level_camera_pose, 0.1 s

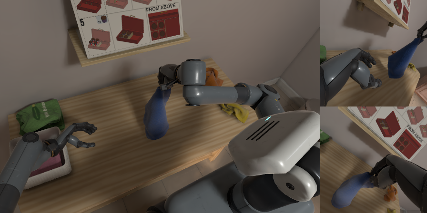R 80 625 543, -2 100 5, -39 -6 92, 0, tips 18 44 121, 25 59 124, 6 56 123, -13 53 121. L -195 783 394, 86 50 11, 13 1 -99, 49, tips 17 -14 124, 27 -80 125, 6 -80 125, -16 -80 121. Base. Camera 1757, 8 81 58, 100 -10 0
R520656386498600505461494592000t500500500i500500500m500500500r500500500 L451696348586550511513501401049t500500500i500500500m500500500r500500500 B500500500

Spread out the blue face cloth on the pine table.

R515654382496600506450493586000t503527485i498480491m500492496 L451696348586550511513501401050
